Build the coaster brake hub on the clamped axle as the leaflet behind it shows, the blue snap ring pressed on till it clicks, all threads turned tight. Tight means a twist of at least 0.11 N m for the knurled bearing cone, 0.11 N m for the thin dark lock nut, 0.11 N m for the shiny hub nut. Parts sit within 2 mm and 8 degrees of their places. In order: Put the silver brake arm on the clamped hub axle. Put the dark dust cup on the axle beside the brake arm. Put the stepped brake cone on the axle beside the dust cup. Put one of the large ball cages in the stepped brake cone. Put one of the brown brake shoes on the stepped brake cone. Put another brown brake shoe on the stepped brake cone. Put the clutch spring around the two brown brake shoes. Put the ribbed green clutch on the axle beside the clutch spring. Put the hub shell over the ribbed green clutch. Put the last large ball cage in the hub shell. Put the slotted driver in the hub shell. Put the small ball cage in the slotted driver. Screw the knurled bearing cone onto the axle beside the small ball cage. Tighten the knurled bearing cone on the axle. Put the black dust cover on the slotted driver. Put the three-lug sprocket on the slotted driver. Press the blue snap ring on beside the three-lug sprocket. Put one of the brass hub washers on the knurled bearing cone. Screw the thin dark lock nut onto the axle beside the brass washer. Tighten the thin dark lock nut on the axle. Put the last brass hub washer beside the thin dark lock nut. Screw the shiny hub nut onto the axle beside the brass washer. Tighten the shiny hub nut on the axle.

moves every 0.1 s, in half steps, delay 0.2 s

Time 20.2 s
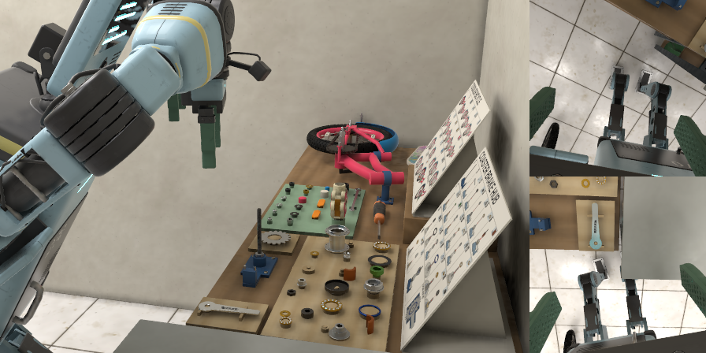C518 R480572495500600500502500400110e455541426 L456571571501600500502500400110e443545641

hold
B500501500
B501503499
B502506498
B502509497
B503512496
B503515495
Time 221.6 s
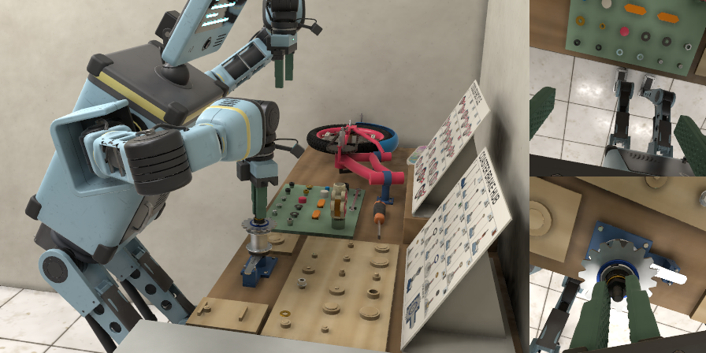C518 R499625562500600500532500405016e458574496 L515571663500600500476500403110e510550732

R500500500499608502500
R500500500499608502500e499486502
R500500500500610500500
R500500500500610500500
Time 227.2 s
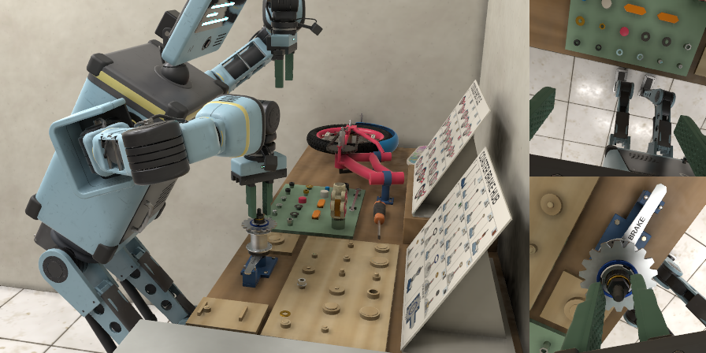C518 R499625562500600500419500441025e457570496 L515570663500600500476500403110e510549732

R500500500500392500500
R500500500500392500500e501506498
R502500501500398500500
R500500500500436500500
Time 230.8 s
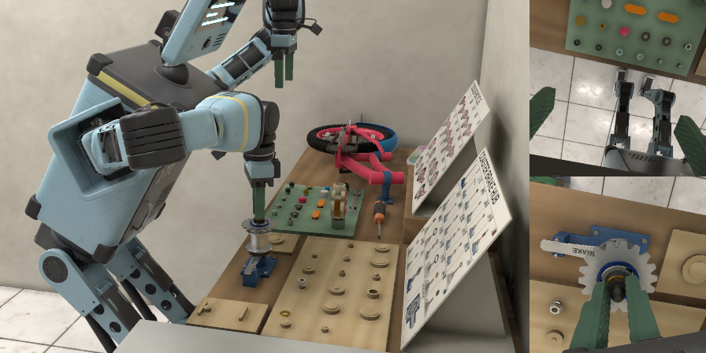C518 R498625562500600500488500599016e456564497 L515571663500600500476500403110e510550732

hold
hold
hold
R500500500500516500500
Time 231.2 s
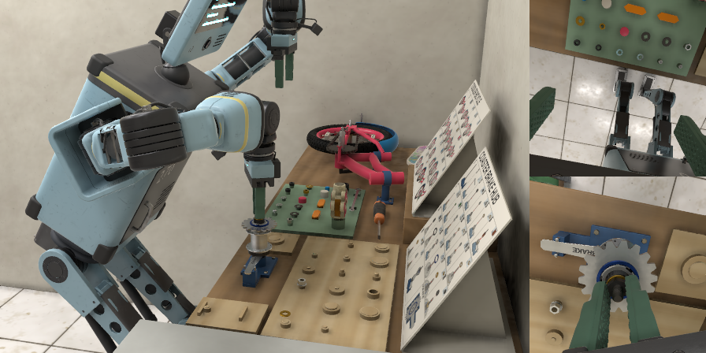C518 R498625562500600500482500598016e456565497 L515571663500600500476500403110e510550732

R500500500500532500500
R500500500500526500500
hold
hold
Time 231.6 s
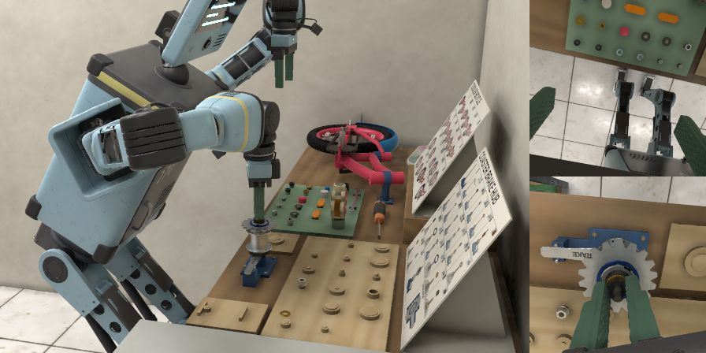C518 R498625562500600500496500600016e456565497 L515571663500600500476500403110e510550732

R500500500500504500510
hold
hold
R500500500500500500500
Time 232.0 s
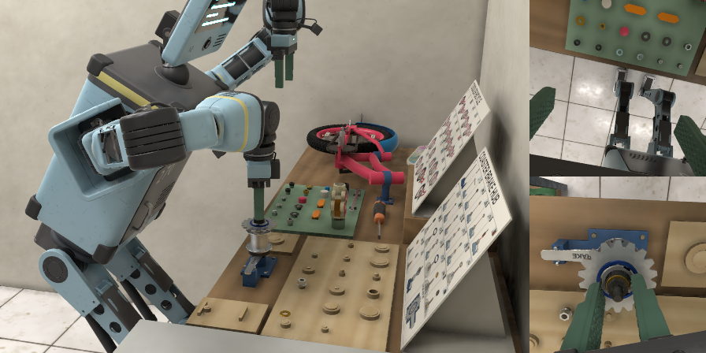C518 R498625562500600500497500600026e456565497 L515571663500600500476500403110e510550732

R500496500
R500476500
R500454500
R502448494e489476503
R502456486500496500500e485482500
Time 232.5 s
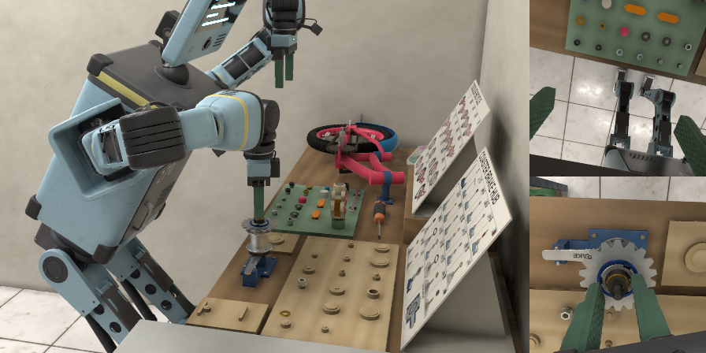C518 R498622562500600500497500600026e455563497 L515571663500600500476500403110e510550732

R507484471500486500500e482502490
R510512455500476500503e478520483
R516536436500468500500e472534476
R521550423500464500500
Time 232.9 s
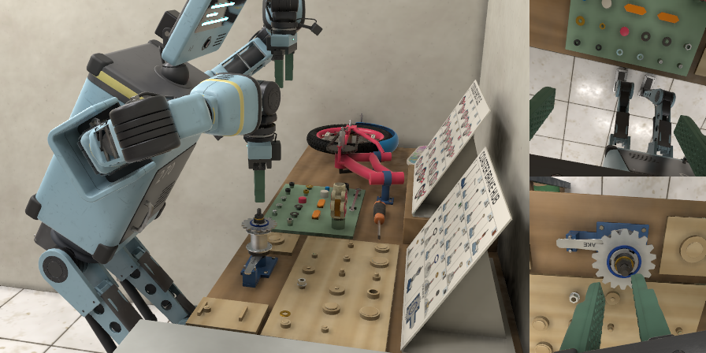C518 R499615557500600500490500600026e451563495 L515571663500600500476500403110e510549732

R521556416500460500500
R519556416500460500503
R519556416498460499500
R521556416499460497500
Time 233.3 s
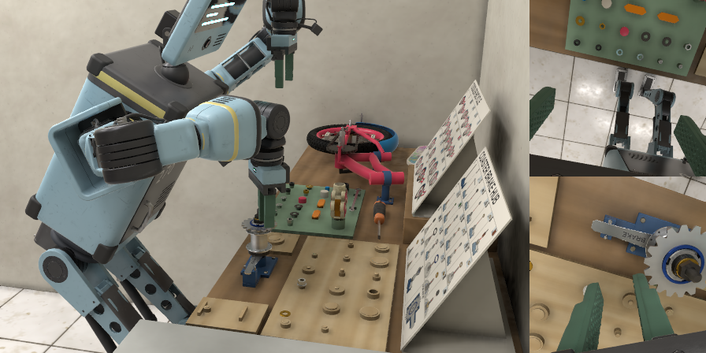C518 R504626541499600501464499593032e444572490 L515571663500600500476500403110e510549732

R521554416501460498500e476522490
R521554416500460500503
R519550422498462499500
R516546432498466499500
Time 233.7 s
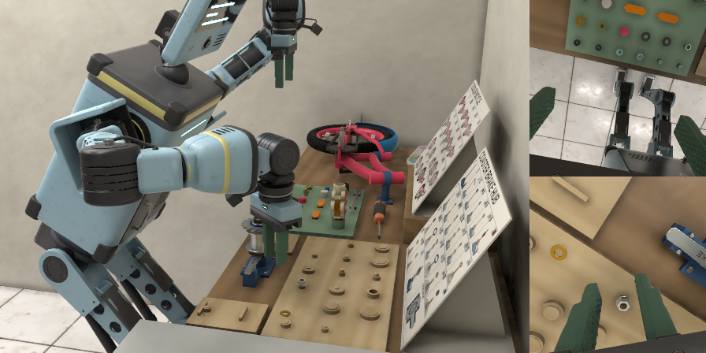C518 R508637523500600501439499579035e439578487 L515571663500600500476500403110e510550732

R512532449499476497500
R508520469499484497500
R504508487
R501502496500498500500
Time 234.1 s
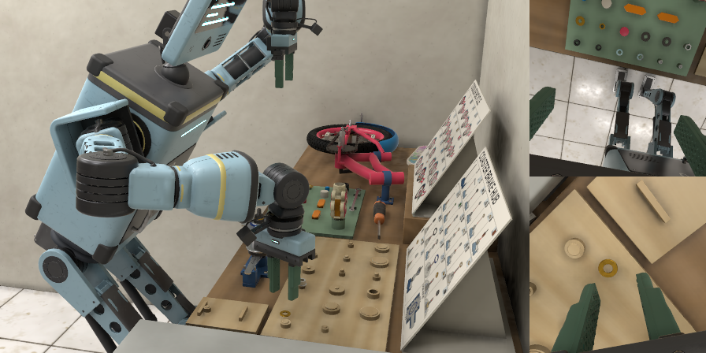C518 R511646510500600500423500564035e438581487 L515571663500600500476500403110e510549732

hold
hold
R499522502500500500495
R499540502
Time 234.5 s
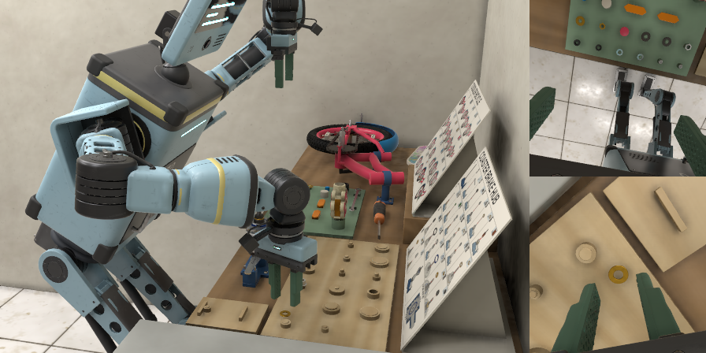C518 R512647509500600500422500562035e438581487 L515571663500600500476500403110e510549732

R500540500499500502500
R500526500
hold
R498504499
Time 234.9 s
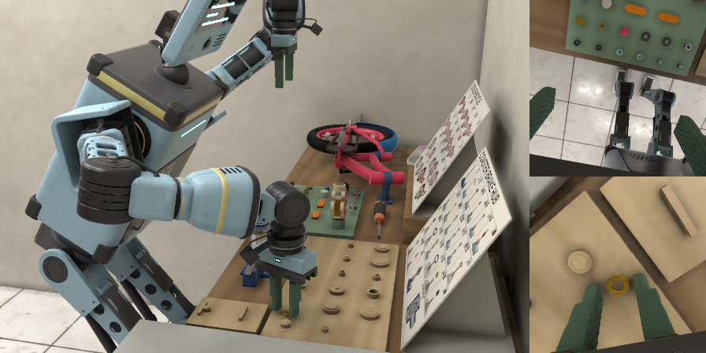C518 R512653509500600500422500562030e439583487 L515571663500600500476500403110e510550732

R498504499500500500470
hold
hold
R500504500
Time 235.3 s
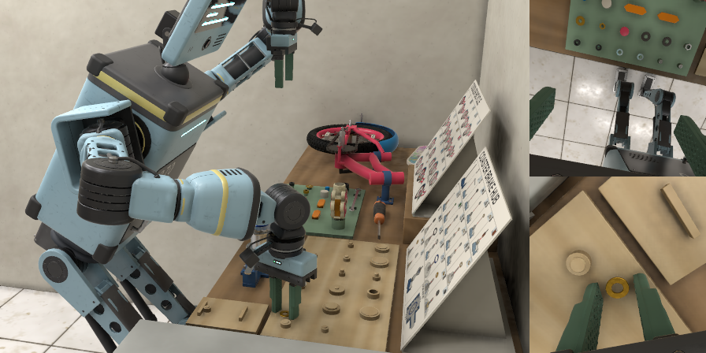C518 R512654509500600500422500562019e439584487 L515571663500600500476500403110e510549732

hold
hold
R500480500
R498458506
R495448523
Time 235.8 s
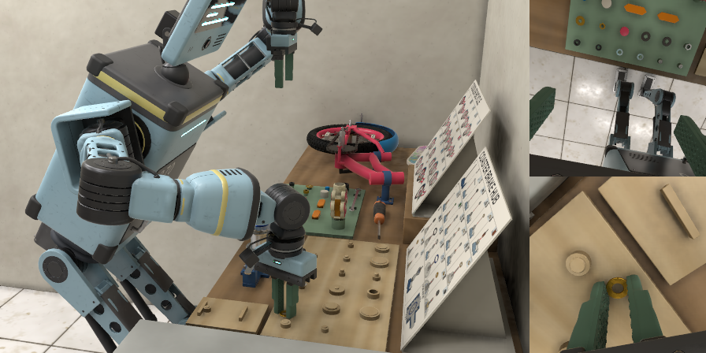C518 R511653509500600500422500562018e439583487 L515571663500600500476500403110e510550732

R490450545e501478503
R487450565e507476504
R485446581e513474506
R481448586e518476508
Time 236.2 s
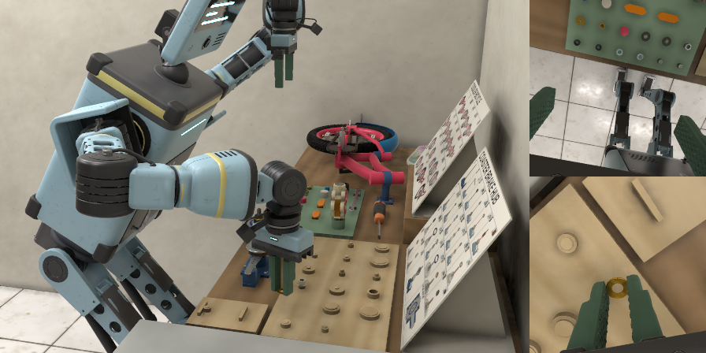C518 R510641518500600500422501562018e439579487 L515570663501600500476500403110e510549732

R481444586502500501500e524470512
R481444586
R479446586
R479446586
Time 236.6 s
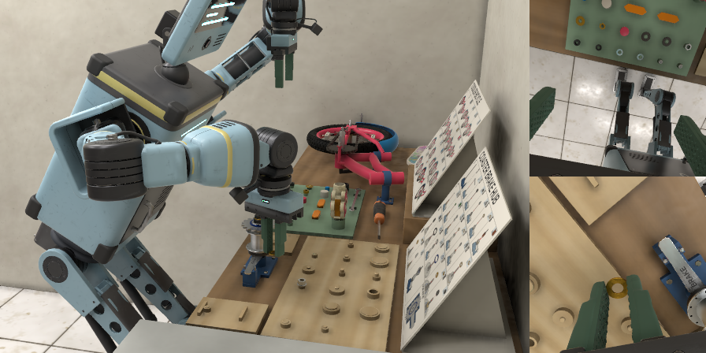C518 R506631534500600500422500562018e442575489 L515571663500600500476500403110e510549732

R481446584
R483450581
R484456570e535462528
R487468553e524468522
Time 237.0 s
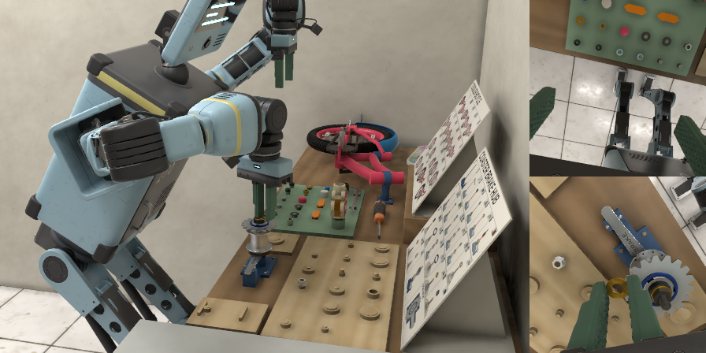C518 R501620552500600500422500562018e449568493 L515571663500600500476500403110e510549732

R494480532
R498490514
hold
hold
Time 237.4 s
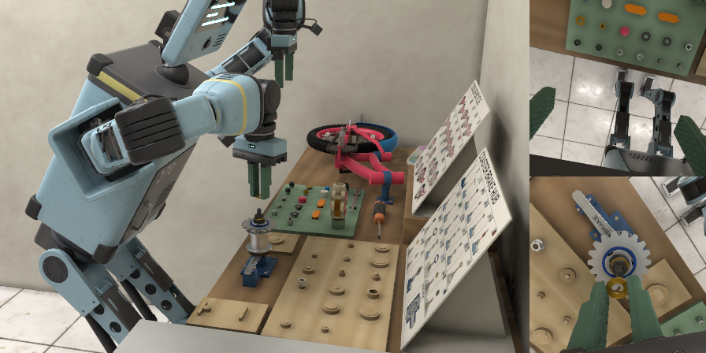C518 R499614562500600500422500562018e455562498 L515571663500600500476500403110e510550732

hold
R498518499
R498536499
R498538499
R500528500
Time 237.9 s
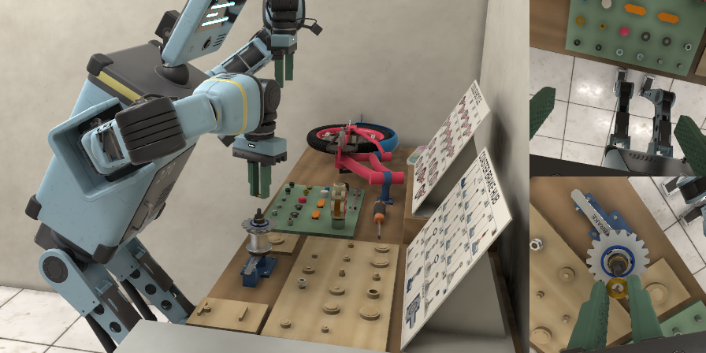C518 R499615562500600500422500562018e455562498 L515571663500600500476500403110e510549732

R500522500
R500520500
R500520500
R500516500
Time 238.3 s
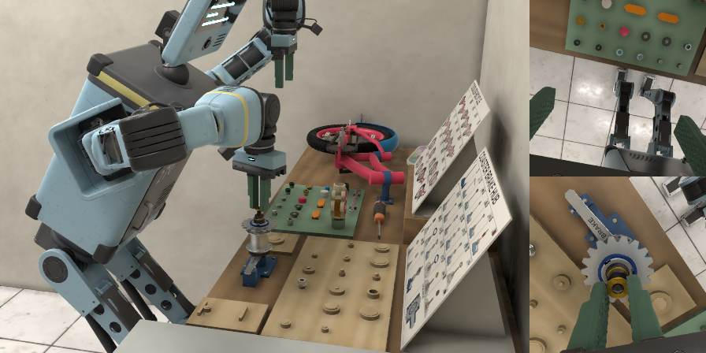C518 R499622562500600500422500562018e456566497 L515571663500600500476500403110e510550732

R500508500
hold
hold
R500504500500500500512
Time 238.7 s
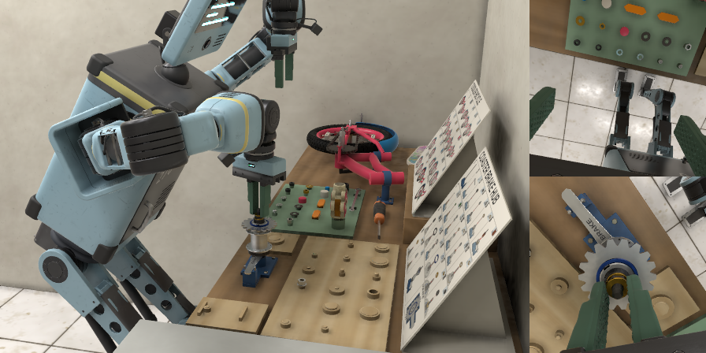C518 R499624562500600500422500562018e457567497 L515571663500600500476500403110e510550732

hold
hold
hold
R500484500
R500460500e492474504
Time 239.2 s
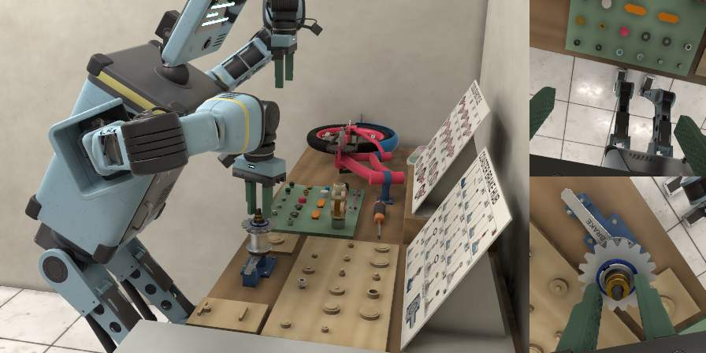C518 R499625562500600500422500562030e457567497 L515571663500600500476500403110e510550732

R503448497e491472503
R504452493500496500500
R512474483500488500500
R524504472500474500500
